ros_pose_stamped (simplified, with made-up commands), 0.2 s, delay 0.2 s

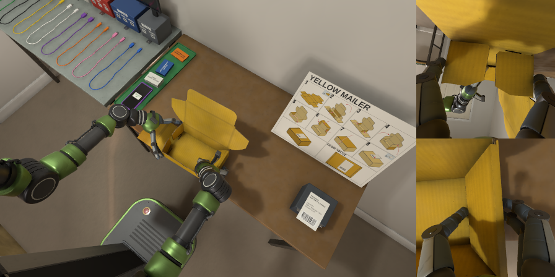R 502 -130 830, 46 0 -89, 8 -100 4, 53, tips 0 -40 146, 12 34 146, -12 26 147. L 484 78 849, 1 -85 -53, 99 6 -9, 126, tips 0 92 134, 12 -76 146, -12 -97 132. Base. Camera 291 -267 1757, 29 24 -93, 59 -80 -2
right_pose: {position: {x: 0.5020, y: -0.1299, z: 0.8305}, orientation: {x: 0.971, y: 0.043, z: 0.235, w: 0.010}}
right_gripper: {position: 0.0529}
right_thumb: {thumb_x: 0.0000, thumb_y: -0.0397, thumb_z: 0.1455}
right_index: {index_x: 0.0115, index_y: 0.0340, index_z: 0.1464}
right_middle: {middle_x: -0.0115, middle_y: 0.0265, middle_z: 0.1467}
left_pose: {position: {x: 0.4835, y: 0.0775, z: 0.8490}, orientation: {x: 0.583, y: 0.651, z: -0.359, w: 0.326}}
left_gripper: {position: 0.1261}
left_thumb: {thumb_x: 0.0000, thumb_y: 0.0920, thumb_z: 0.1344}
left_index: {index_x: 0.0115, index_y: -0.0756, index_z: 0.1456}
left_middle: {middle_x: -0.0115, middle_y: -0.0967, middle_z: 0.1323}
base: {forward: 0.0000, left: 0.0000, turn_left: 0.000}

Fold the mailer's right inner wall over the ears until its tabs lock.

right_pose: {position: {x: 0.5028, y: -0.1385, z: 0.8281}, orientation: {x: 0.972, y: 0.036, z: 0.232, w: -0.019}}
right_gripper: {position: 0.0488}
right_thumb: {thumb_x: 0.0000, thumb_y: -0.0391, thumb_z: 0.1456}
right_index: {index_x: 0.0115, index_y: 0.0343, index_z: 0.1468}
right_middle: {middle_x: -0.0115, middle_y: 0.0189, middle_z: 0.1467}
left_pose: {position: {x: 0.4836, y: 0.0775, z: 0.8489}, orientation: {x: 0.583, y: 0.651, z: -0.359, w: 0.327}}
left_thumb: {thumb_x: 0.0000, thumb_y: 0.0911, thumb_z: 0.1346}
left_index: {index_x: 0.0115, index_y: -0.0901, index_z: 0.1363}
left_middle: {middle_x: -0.0115, middle_y: -0.0897, middle_z: 0.1363}
base: {forward: 0.0000, left: -0.0002, turn_left: 0.000}
